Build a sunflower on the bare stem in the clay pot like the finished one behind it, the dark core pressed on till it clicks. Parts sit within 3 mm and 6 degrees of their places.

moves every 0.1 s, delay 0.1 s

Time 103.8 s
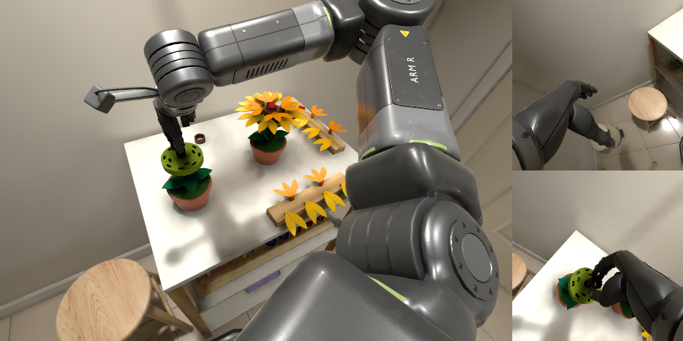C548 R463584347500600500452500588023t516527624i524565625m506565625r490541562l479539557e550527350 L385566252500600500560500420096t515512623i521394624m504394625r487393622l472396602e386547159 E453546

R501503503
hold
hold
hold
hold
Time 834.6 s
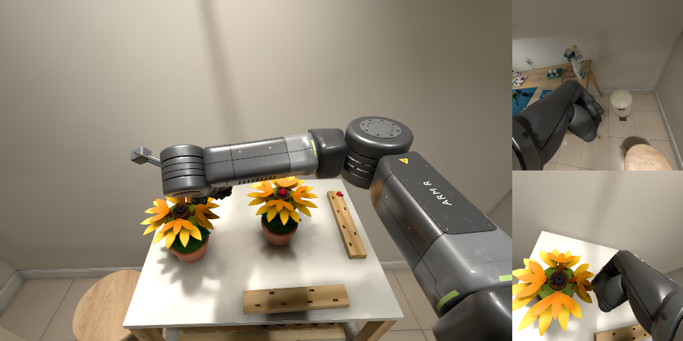C540 R471606351484598508532497595000t521544581i518546624m506543575r490540566l478539560e550555331 L322591306487594531591499541000t521456580i518453624m506456574r490460567l478461560e366559224 E484539

R493499491512486495500
R493500491512485496500
R493502491512486496500
R494502492511488497500
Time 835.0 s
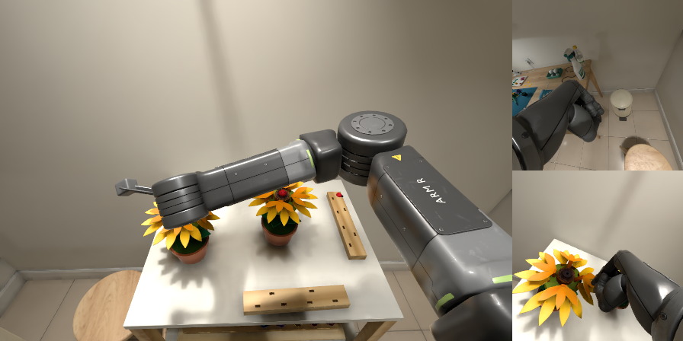C540 R467607348488597522512479597000t521544581i518546624m506543575r490540566l478539560e547553330 L322592306487594531591499541000t521456580i518453624m506456574r490460567l478461560e365559224 E484539

R495503493510489498500
R497504494509491498500
R498505495507493499500
R498507496504495500500
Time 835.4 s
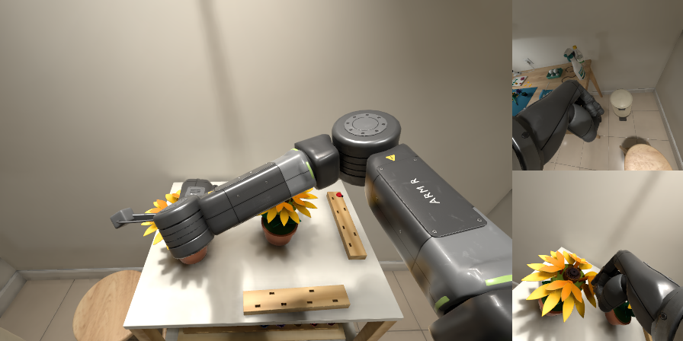C540 R465608346488593534497466594000t521544581i518546624m506543575r490540566l478539560e545553330 L322592306487594531591499541000t521456580i518453624m506456574r490460567l478461560e365559224 E484539

R499509497502497500500
R500506498
R501502499
hold
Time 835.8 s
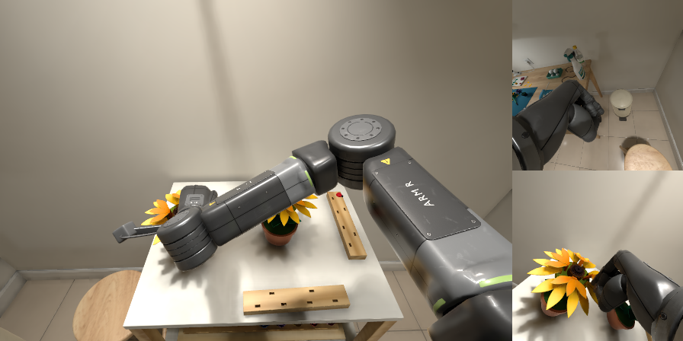C540 R464611345487592536493463593000t521544581i518546624m506543575r490540566l478539560e545555330 L322592306487594531591499541000t521456580i518453624m506456574r490460567l478461560e365559224 E484539

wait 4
R501506500e497499500
R501512500e497504500
R501511500
R502506500
